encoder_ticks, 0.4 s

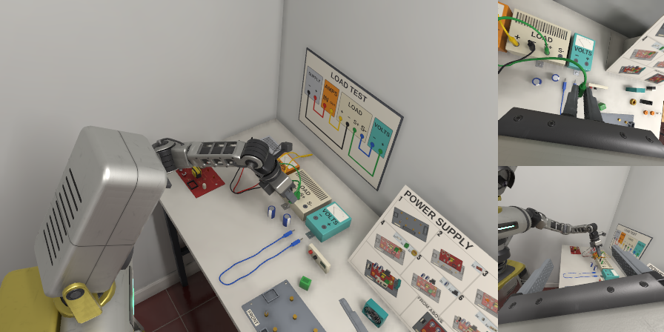R joints 51 36 -13 93 -49 87 -68, 424 -140 1271, -17 98 -7, 90 18 40, 110. L joints 49 58 -36 105 -119 83 54, 527 317 1046, 50 -7 -86, 30 -92 25, 12. Torso joints 475. Base. Camera 253 -402 1961, 14 68 -72, 98 -20 0
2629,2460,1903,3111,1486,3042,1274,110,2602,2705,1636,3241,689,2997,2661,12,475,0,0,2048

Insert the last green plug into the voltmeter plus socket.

2629,2460,1903,3111,1486,3042,1274,110,2528,2651,1591,3157,463,2626,2453,0,475,0,0,2048
